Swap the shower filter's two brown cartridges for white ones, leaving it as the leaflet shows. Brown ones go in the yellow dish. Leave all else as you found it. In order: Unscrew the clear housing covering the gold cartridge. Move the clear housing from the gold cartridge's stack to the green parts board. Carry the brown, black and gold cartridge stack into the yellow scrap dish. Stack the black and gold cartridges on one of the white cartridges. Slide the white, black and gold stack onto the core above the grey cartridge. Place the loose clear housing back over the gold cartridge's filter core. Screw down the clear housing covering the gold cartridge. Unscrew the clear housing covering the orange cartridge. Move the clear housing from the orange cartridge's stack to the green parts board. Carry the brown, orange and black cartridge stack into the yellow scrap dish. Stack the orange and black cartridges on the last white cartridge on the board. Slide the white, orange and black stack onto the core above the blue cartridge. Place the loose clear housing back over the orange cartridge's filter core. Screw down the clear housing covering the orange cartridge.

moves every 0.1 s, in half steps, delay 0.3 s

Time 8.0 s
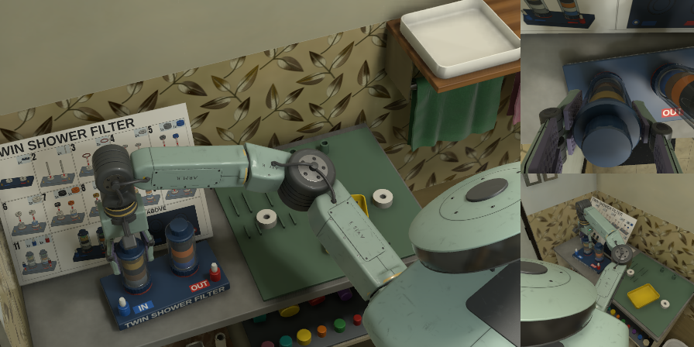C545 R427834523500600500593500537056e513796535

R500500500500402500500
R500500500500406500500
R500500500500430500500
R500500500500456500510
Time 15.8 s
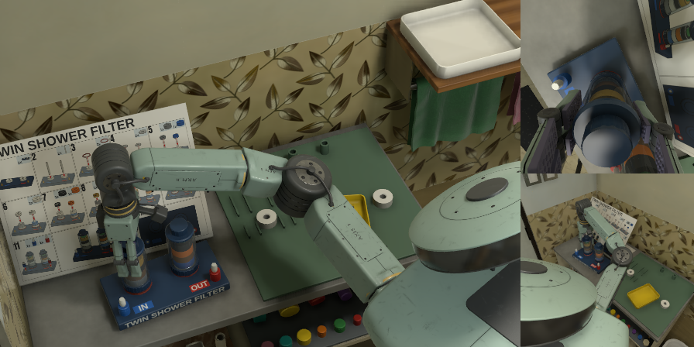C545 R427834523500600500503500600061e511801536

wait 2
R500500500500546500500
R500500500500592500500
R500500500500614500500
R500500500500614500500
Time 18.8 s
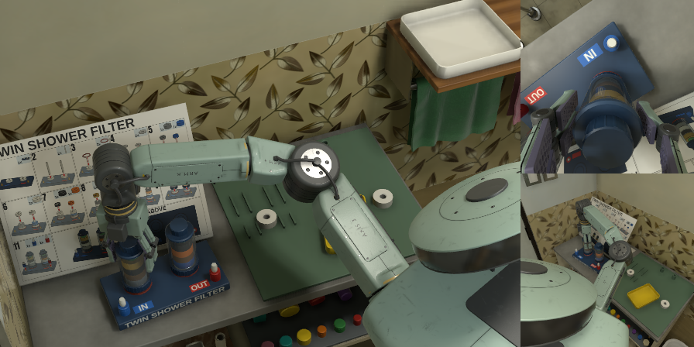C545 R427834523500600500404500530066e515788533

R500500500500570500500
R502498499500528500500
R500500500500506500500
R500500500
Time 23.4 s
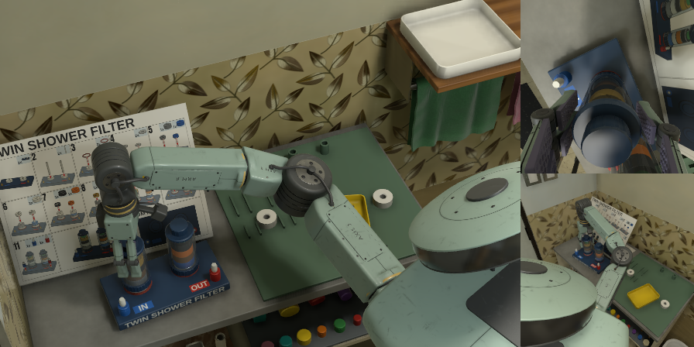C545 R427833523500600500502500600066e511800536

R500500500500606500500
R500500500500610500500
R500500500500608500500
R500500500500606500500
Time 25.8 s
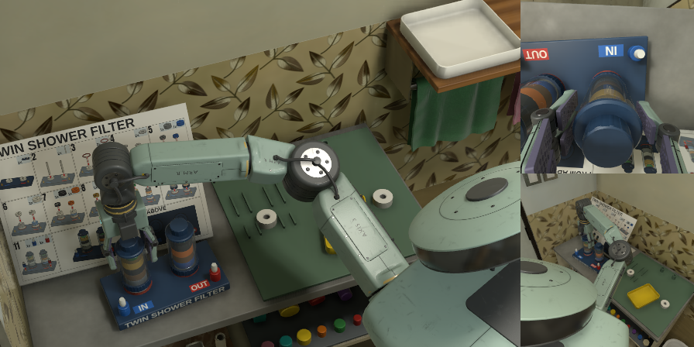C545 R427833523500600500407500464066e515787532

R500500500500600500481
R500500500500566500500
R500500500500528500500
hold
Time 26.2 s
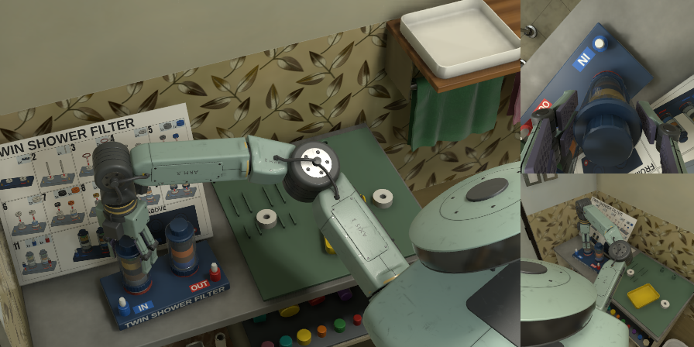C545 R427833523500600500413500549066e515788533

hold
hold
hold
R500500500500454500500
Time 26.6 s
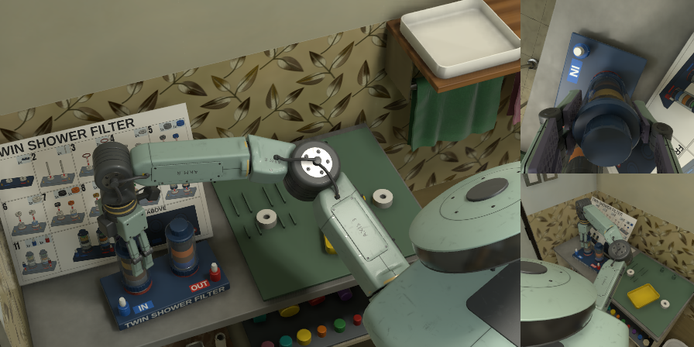C545 R426833523500600500432500573057e515787532

R500500500500410500500
R500500500500392500500
R500500500502390499500
R500500500502388499500
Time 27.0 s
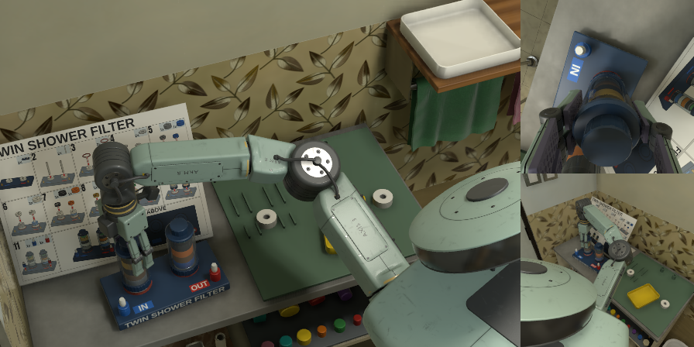C545 R426833523500600500423500564056e515787532

R500500500500390500500
R501500502500390500500
R501500502500390500500
R501500502500390500500
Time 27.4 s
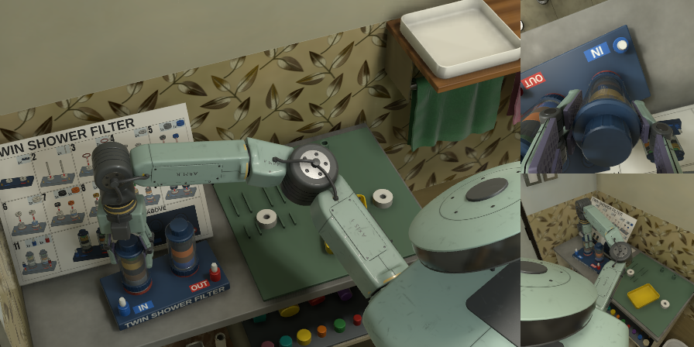C545 R426833523500600500401500489056e514791534

R501500502500388500500
R501500502502390499500
R501500502502390499500
R501500502500390500500
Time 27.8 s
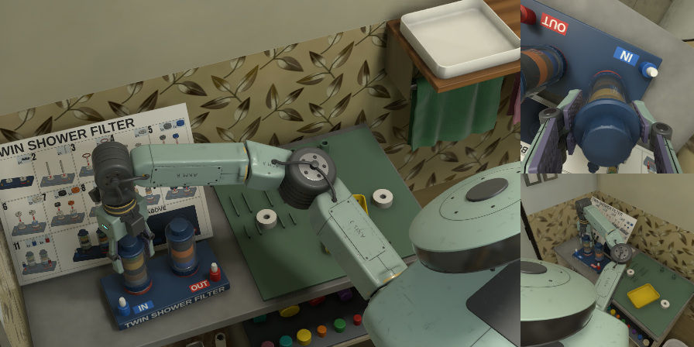C545 R426833523500600500440500420056e513794535

R501500502500392500500
R501500502500390500500
R501500502500388500500
R501500502500390500500e502496499
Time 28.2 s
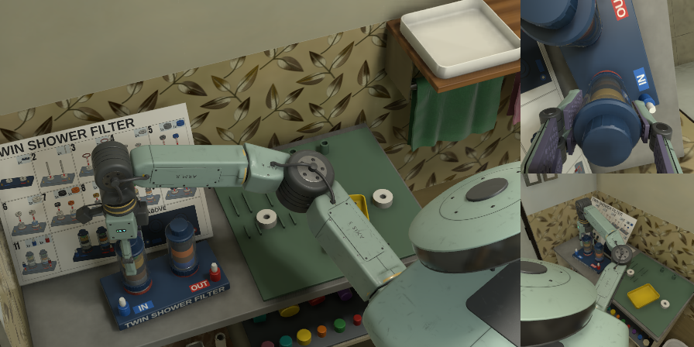C545 R427832523500600500515500401056e512797535

R501500502500388500500
R501500502500390500500
R500500500500388500500
R500500500500390500500
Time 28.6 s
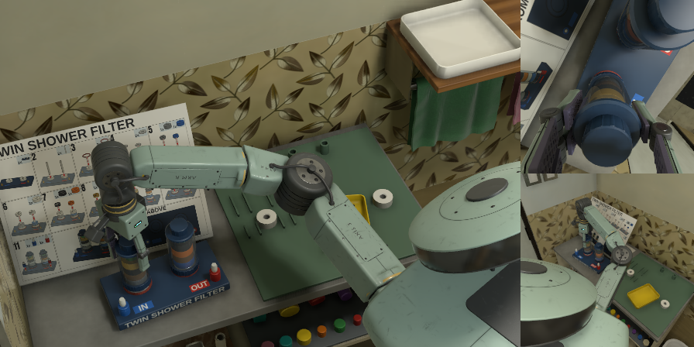C545 R427832523500600500582500443056e512798535

R500500500500388500500e504488498
R500500500500388500500
R500500500500390500500
R500500500500388500500
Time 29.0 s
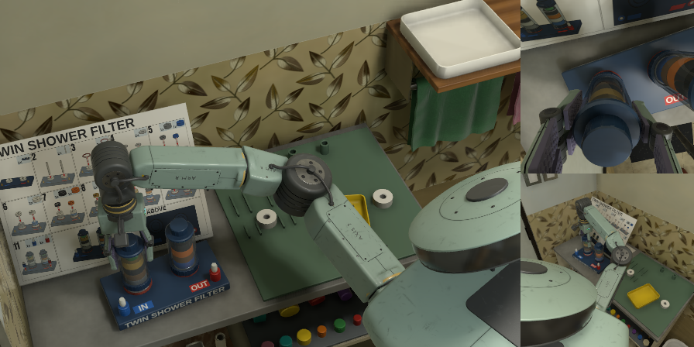C545 R427832523500600500598500519056e511800535

R500500500500394500500
R500498500500424500500
R500494500500452500500
R500494500500480500500
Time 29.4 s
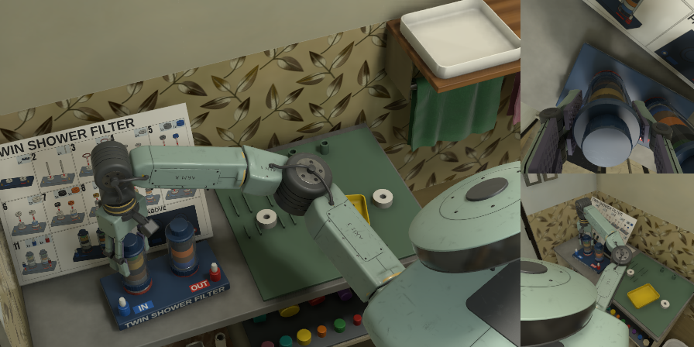C545 R427832523500600500561500579056e511799535

hold
hold
R500492500
R500482500
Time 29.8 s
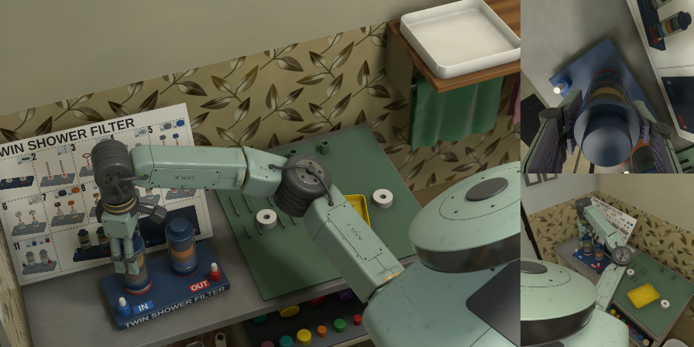C545 R427831523500600500517500599056e511800535

R499466498
R499452498
R500440500
R500434500
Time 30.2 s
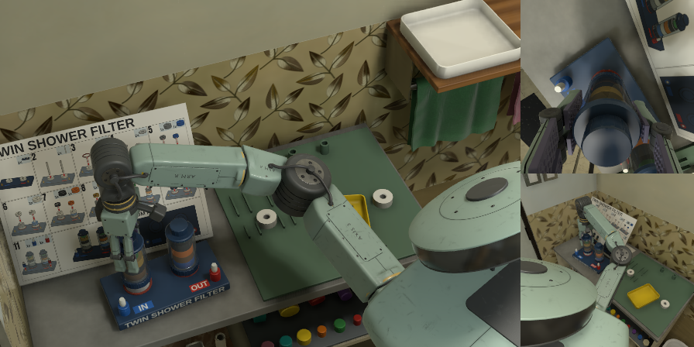C545 R427830523500600500517500599056e511799535

R500430500
R500436500
R500448500
R500464500e499470478
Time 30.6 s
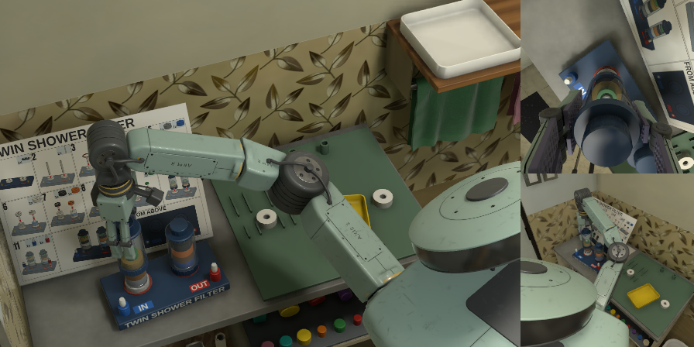C545 R427820523500600500517500599056e509793531

R500482500
R500492500
hold
hold
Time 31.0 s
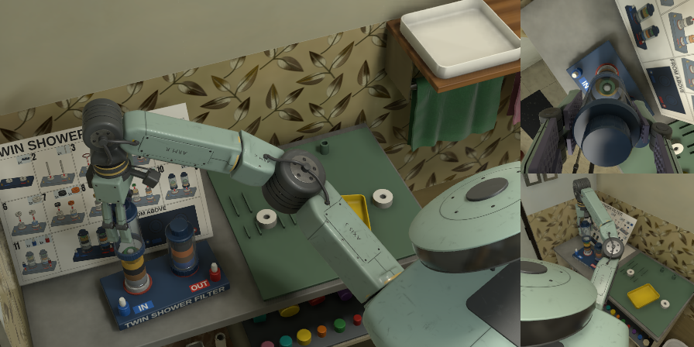C545 R427807523500600500517500599056e507786526

R516496497500504500500
R535494490500510500500
R563488484500518500500
R586482477498526501500
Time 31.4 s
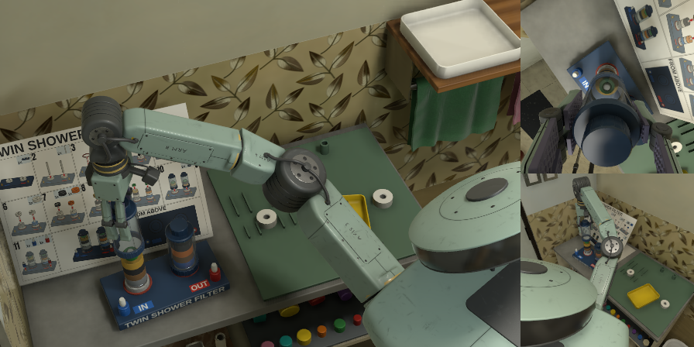C545 R427806523500600500517500599056e507785525

R602482477497532499500
R609484478497534499500
R607496483498536496500
R607510492498538496500
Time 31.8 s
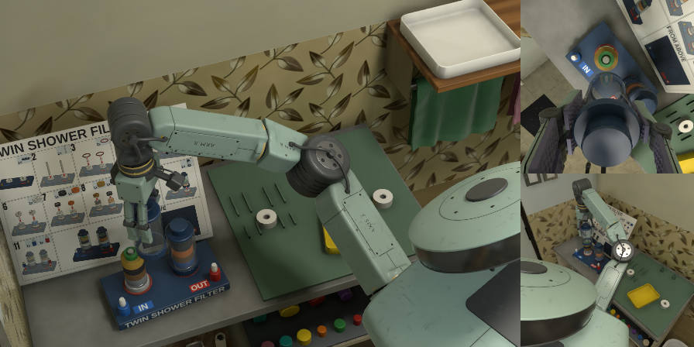C545 R438804520499600501529499596056e518784532

R603528507496538497500
R595544519497536499500
R585558531497536499500e600524526
R579566536499534498500
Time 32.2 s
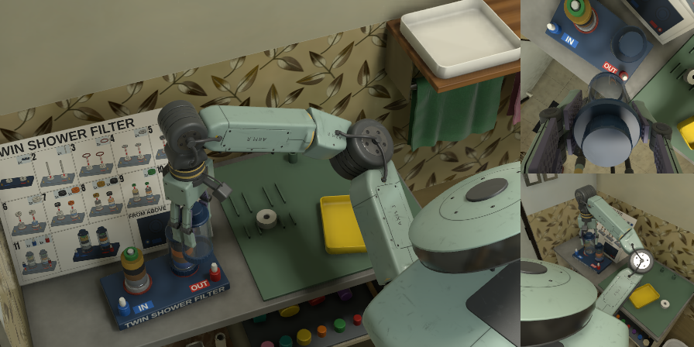C545 R461803516499600501553499585056e539782540

R574570540499534498500
R573572543499534498500
R570570540497532499500
R566566537500530500500
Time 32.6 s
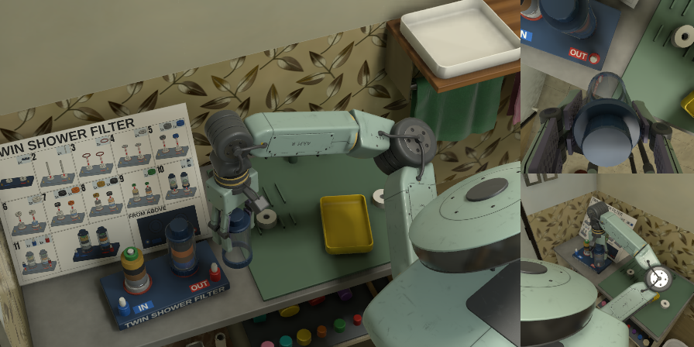C545 R481817523500600501575500567056e560787546

R549550530500522500500
R534532520499516498500
R515516508
hold
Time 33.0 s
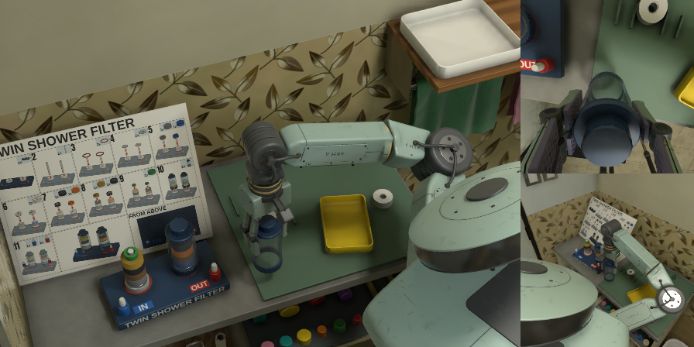C545 R495831531500600500588500548056e578796548

hold
R500498500
hold
hold
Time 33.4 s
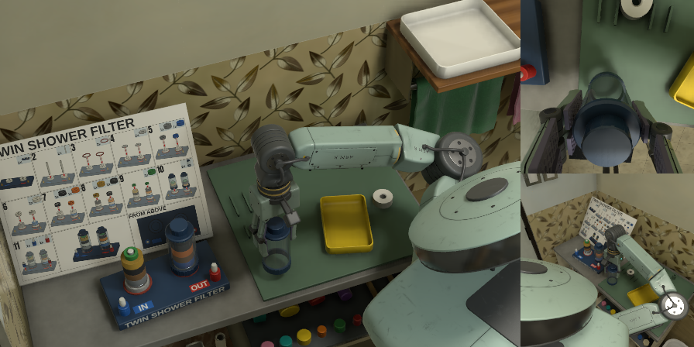C545 R498834533500600500590500544056e584798548

R500512500
R500524500
R500528500
R500522500501500502500
R500514500e508502498
R500506500500500500518
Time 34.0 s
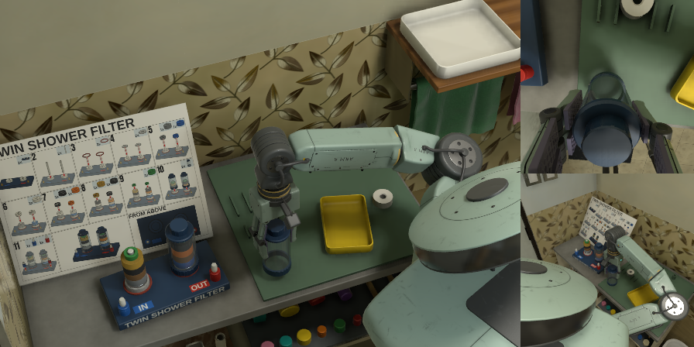C545 R498837533500600500590500544056e584800548

hold
hold
hold
hold
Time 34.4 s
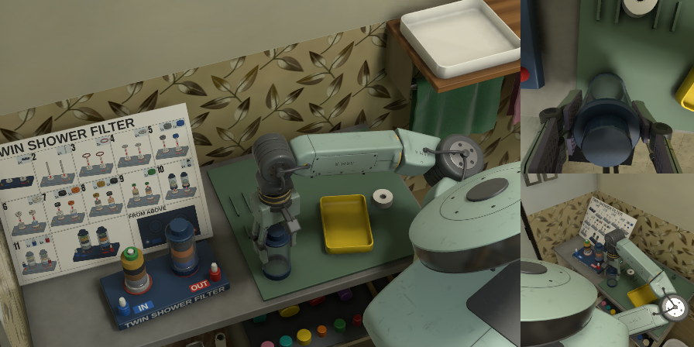C545 R498839533500600500590500544057e585800548

hold
hold
hold
R500486500500502500500
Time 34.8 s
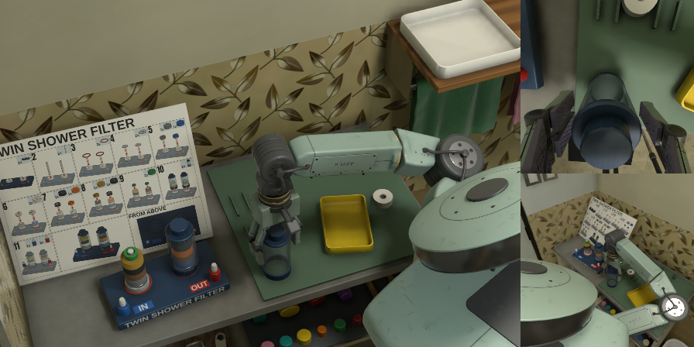C545 R498840533500600500590500544074e585800548

R500466500500504500500
R500436500500508500500
R500412500500510500500
R497404499500510500500
R490416498500510500500
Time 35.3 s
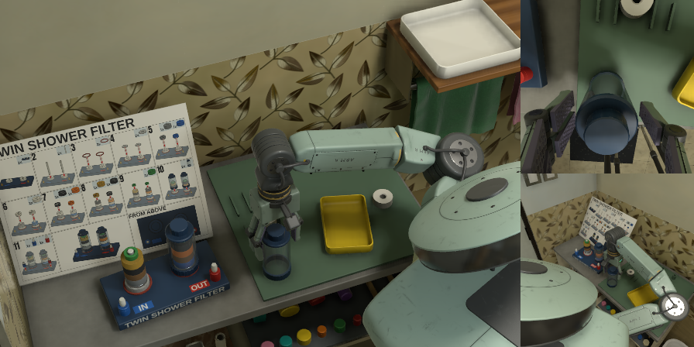C545 R498835533500600500591500542074e584799548

R467440496500510500500
R443468491500510500484
R417488488502512499500
R401498487502512499500e411468493
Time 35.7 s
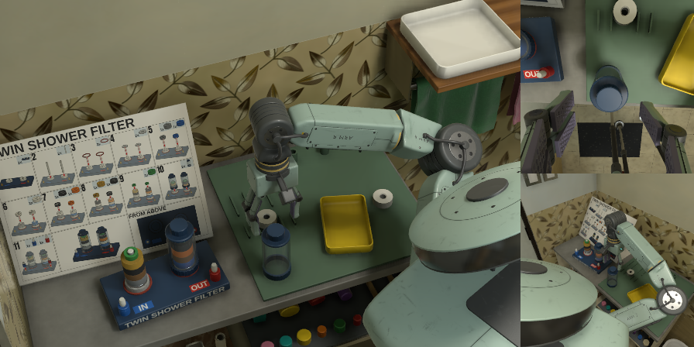C545 R497816533500600500594500535074e581789545

R392502487500512500500e403472490
R389502486501512502500
R389500486501514502500
R391500485501514502500e391514489
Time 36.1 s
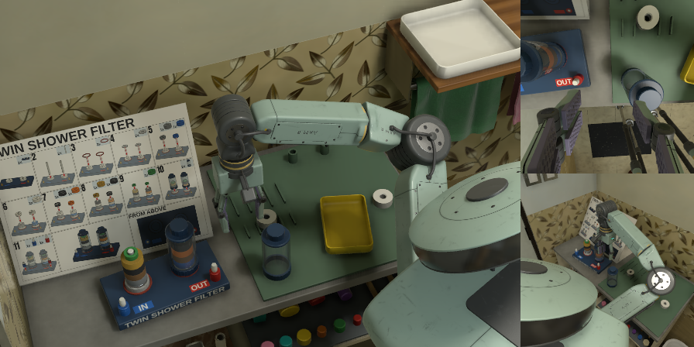C545 R479814530501600500596499527058e566782544

R394502486501512502500e390522487
R391504485501512502500
R391502485501512502500
R393502484501512502500
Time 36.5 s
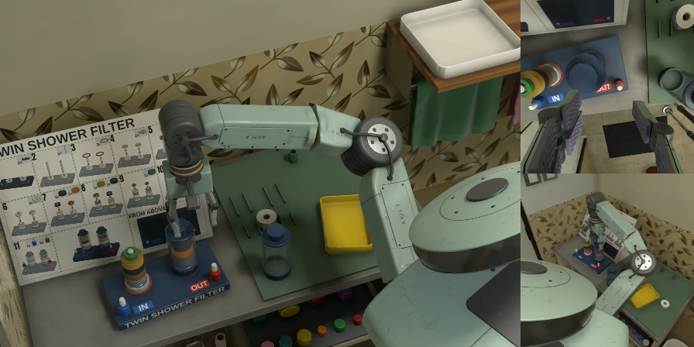C545 R456813527501600500598499518058e544780541

R411516489502512504500
R432528492502510504500
R459536497501508502500
R481536498501506502500
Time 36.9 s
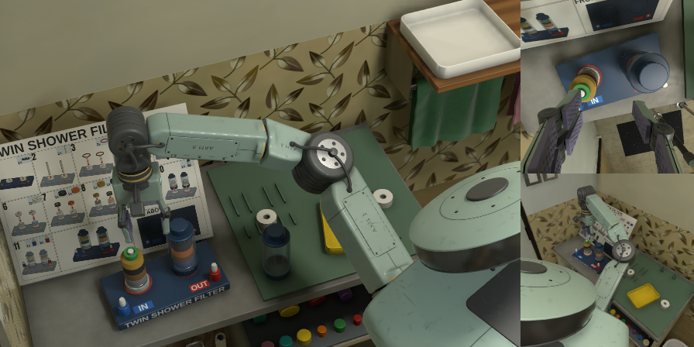C545 R434814524501600499600499509058e521783533

R496524500
hold
hold
R498520501
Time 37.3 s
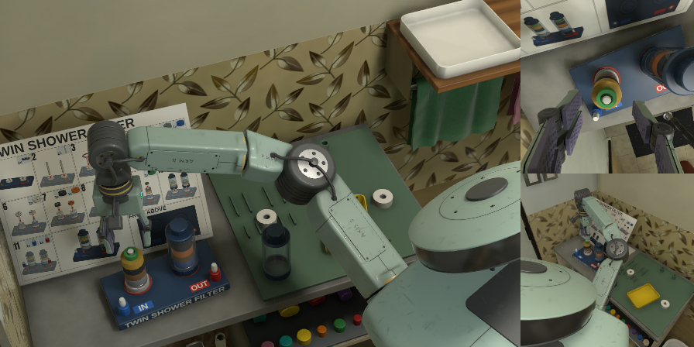C545 R427821523500600500600500503058e513786530

R498542501
R498570501
R500584500
R500578500
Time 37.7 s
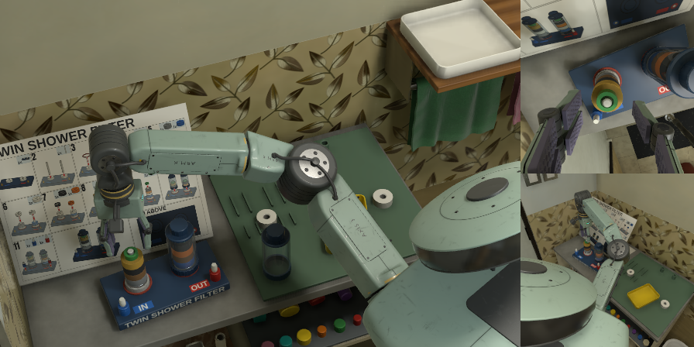C545 R427824523500600500600500503058e513787531

R500556500
R500528500
hold
hold
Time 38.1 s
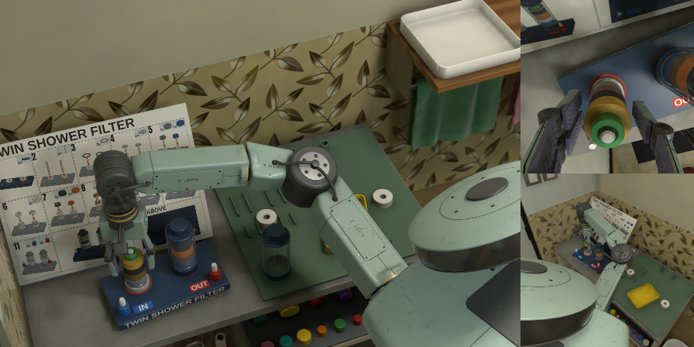C545 R426839523500600500600500504058e514794535

R500500500500500500475
hold
hold
hold
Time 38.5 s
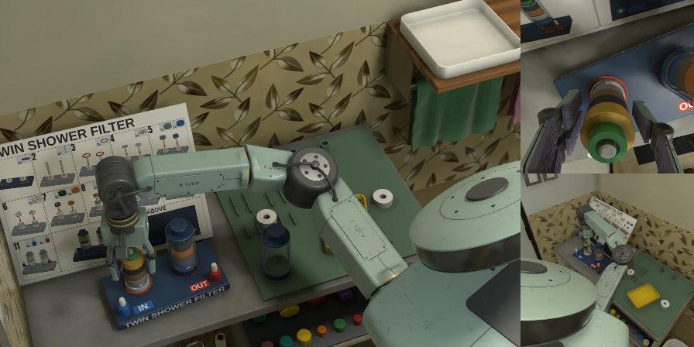C545 R426842523500600500600500504058e515795536

hold
hold
hold
hold
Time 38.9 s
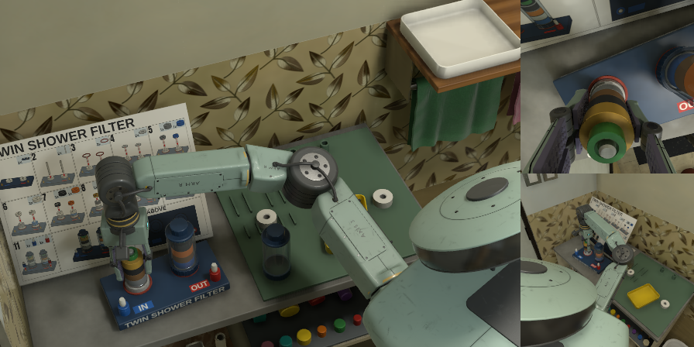C545 R426842523500600500600500504042e515795536

hold
hold
R500492500
R500480500
R500460500
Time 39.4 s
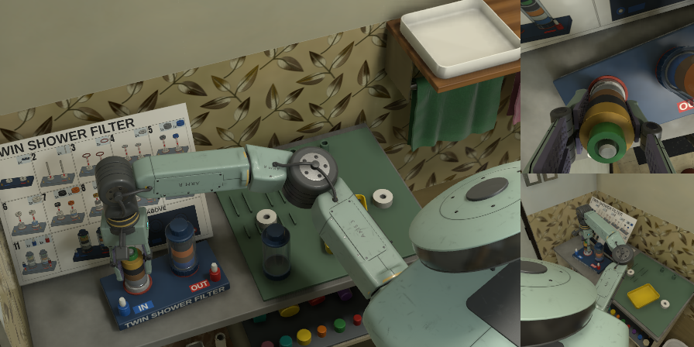C545 R426842523500600500600500504042e515795536

R500444500
R500430500
R500430500
R500442500
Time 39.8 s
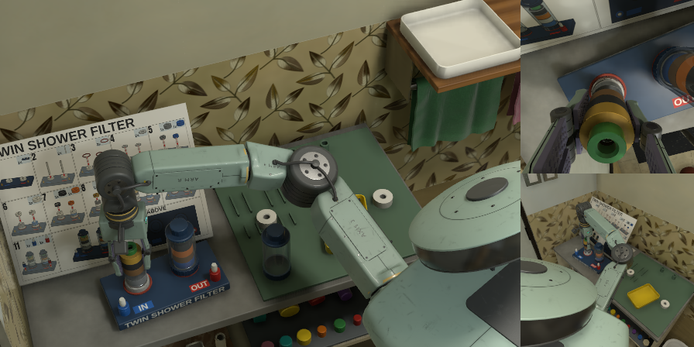C545 R426836523500600500600500503042e515794535

R500458500
R500478500
hold
hold
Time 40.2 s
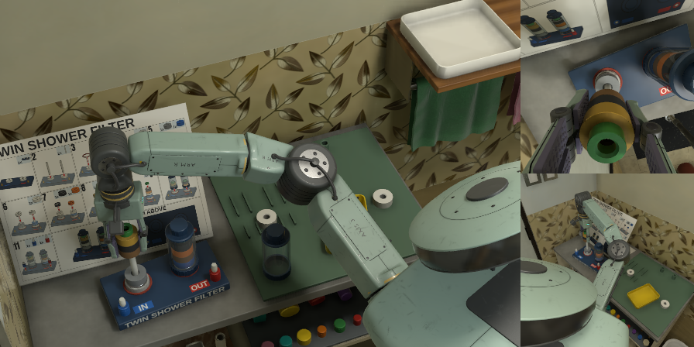C545 R426823523500600500600500504042e513788531

hold
R503484501
R511468504
R533466513
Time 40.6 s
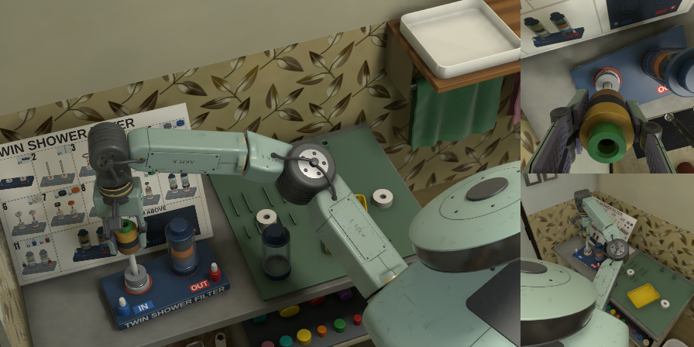C545 R426821523500600500600500504042e513787530

R558474526
R582484539
R597494543
R605500544
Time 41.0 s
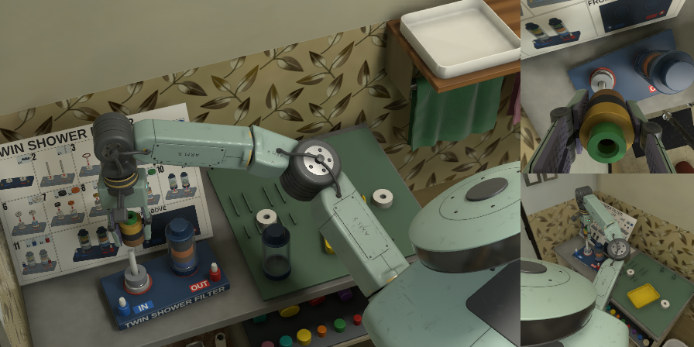C545 R431816525500600500600500504042e515784531

R605500546
R606500547e602498525
R605504546
R605508541
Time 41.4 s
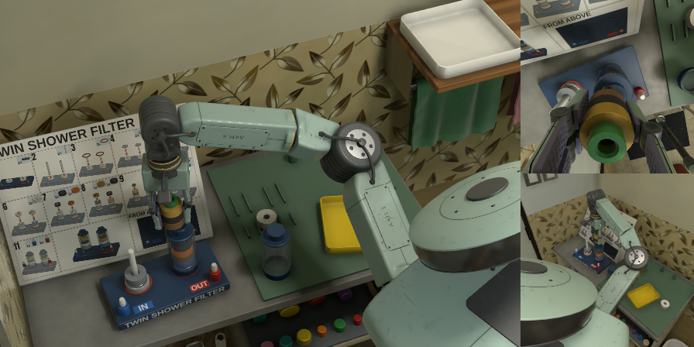C545 R451814534499600501600501504042e534783540

R608514538
R609522535
R605530530
R605538526
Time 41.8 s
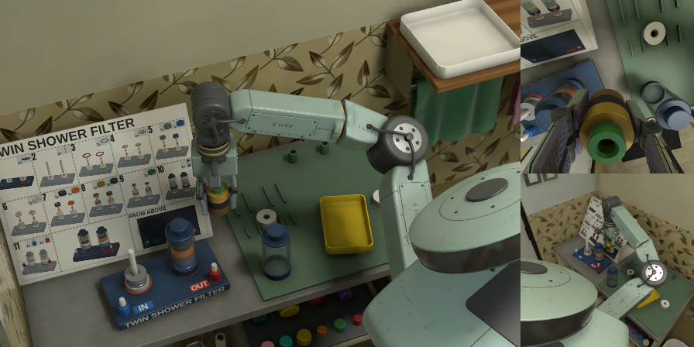C545 R470815542499600500600501504042e556784544

R605544521
R603546516
R603548516e603520469
R603546516e603508456
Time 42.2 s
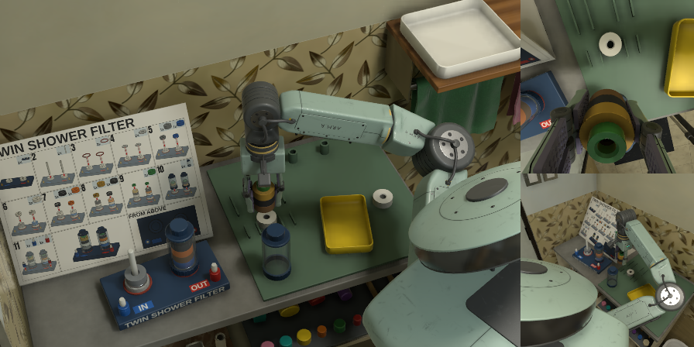C545 R495822549499600500600501504042e578790546

R603546516499502498500e596518455
R598546516e591516449
R593544514e584508443
R573532510e562508453
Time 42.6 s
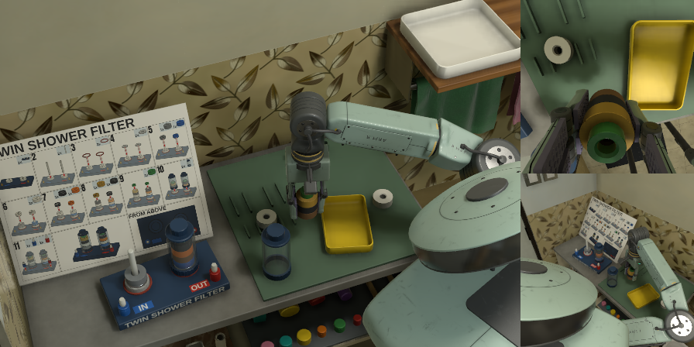C545 R514831552499600500600501504042e601796540

R547522507
R521510503
hold
hold
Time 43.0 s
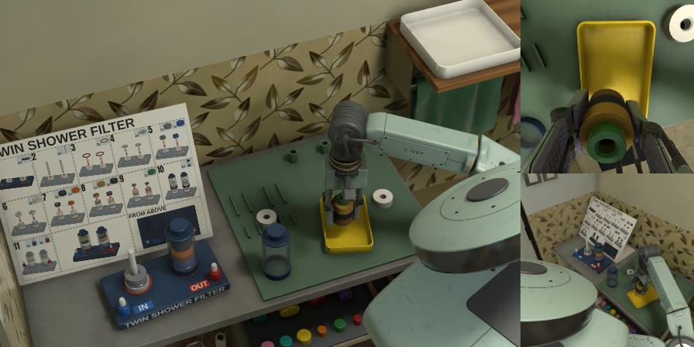C545 R534840555499600500600501503042e618799529

hold
R502514499
R503530496500502500500
R502546495
R500554496
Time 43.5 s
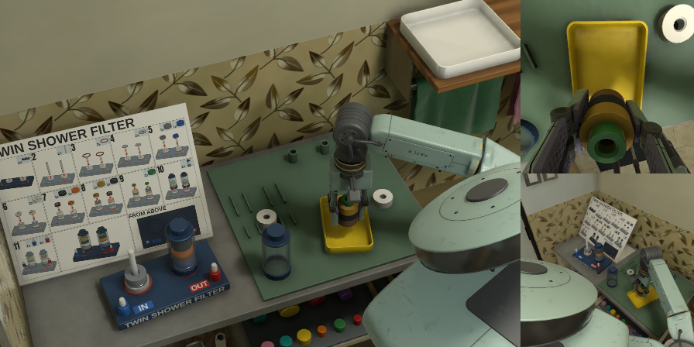C545 R536841555500600500600500503042e620800528

R499544498
R500528500
R500514500
R500506500500500500510
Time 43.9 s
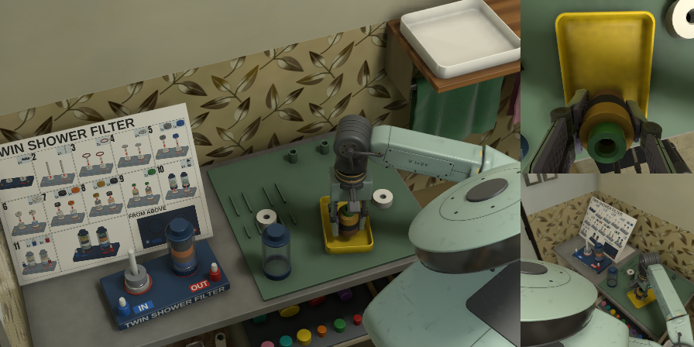C545 R536850554500600500600500502042e621804528

R500502500500500500509
hold
hold
R500500500
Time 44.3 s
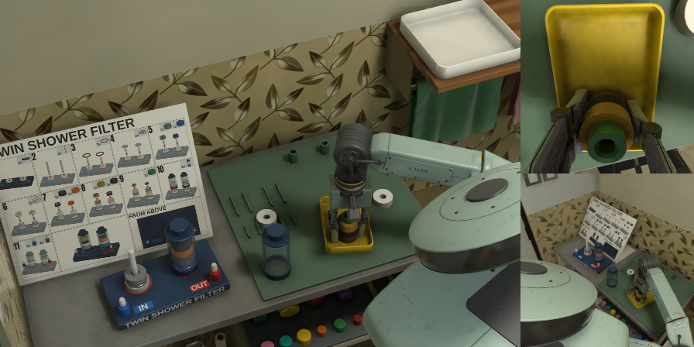C545 R536854554500600500600500502042e622806528

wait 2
R500490500
R500482500
R500478500
R498480501
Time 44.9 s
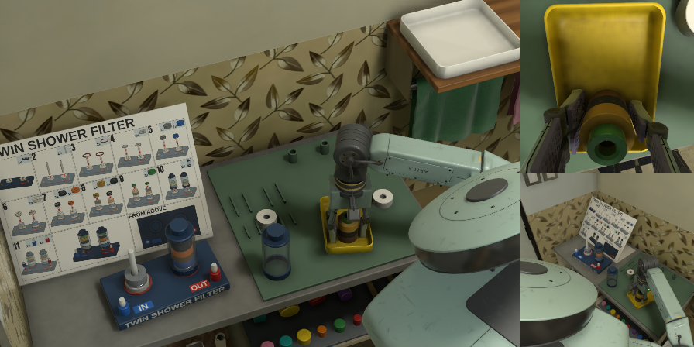C545 R536854554500600500600500502051e622806528

R498486501
hold
hold
R500502500500500500482
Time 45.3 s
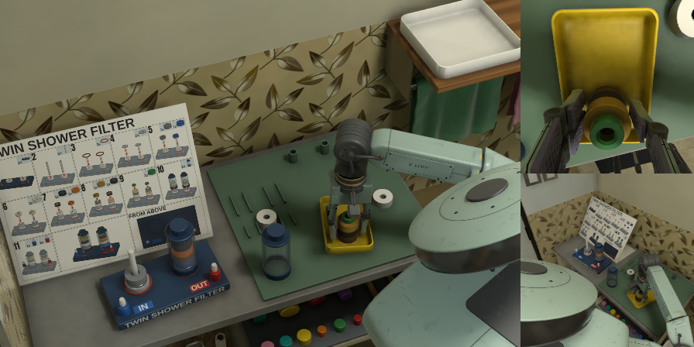C545 R536850554500600500600500502051e621805528

R500500500
hold
hold
hold
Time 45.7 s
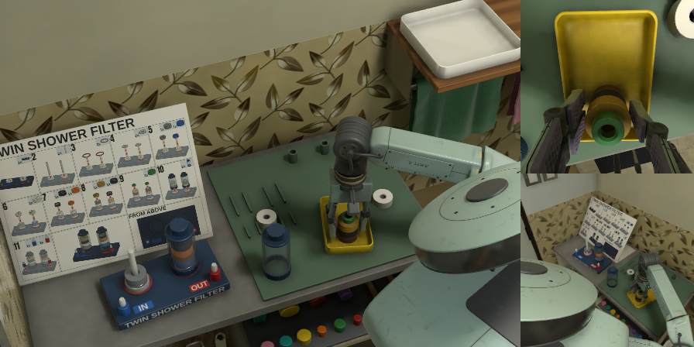C545 R536850554500600500600500502050e621804528

hold
hold
hold
hold
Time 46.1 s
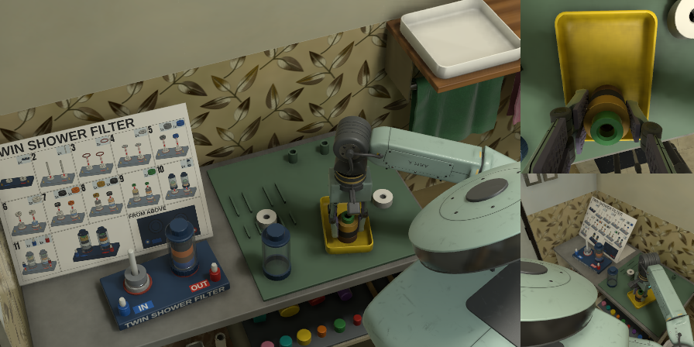C545 R536849554500600500600500502042e621804528

hold
R504488503
R506476508500504500500
R514474516500514500500
R520480524500524500500
R527484534500532500500
